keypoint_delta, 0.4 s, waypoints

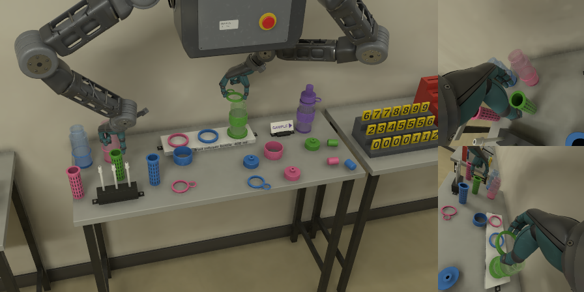R 74 961 1536, -2 100 -2, -96 -1 26, 59, tips 15 8 125, 24 83 126, 6 82 125, -10 42 56. L -356 1060 1341, 0 100 0, 77 0 -63, 66, tips 15 -6 125, 24 -87 126, 6 -87 125, -10 -40 66. Base. Camera 1213, 1 62 79, 100 -1 0

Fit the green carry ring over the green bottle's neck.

R504498516476500489520500517t500509500i500496500m500496500r500500500 L500500500496500503503500497t500500500i500499500m500500500r500500499 B500500500
